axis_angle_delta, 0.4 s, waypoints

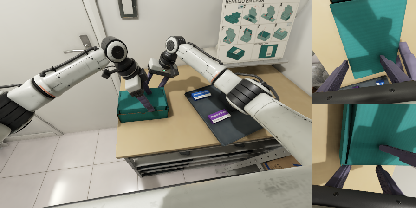R 607 -52 896, 8 37 -92, -3 93 37, 70. L 489 -31 940, -1 -36 -93, 100 -1 0, 92. Base. Head -8 52. Camera 144 -10 1353, 61 -9 -79, -14 -99 0

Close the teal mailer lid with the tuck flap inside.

right position: 0.8 -3.7 3.3; rotation: -0.17 -0.78 0.60 6.2; gripper: 3.6
left position: 0.0 0.2 -0.6; rotation: 0.02 0.94 -0.34 8.3; gripper: 9.2
base: 0.0 0.0 0.0
head: -0.2 -0.1
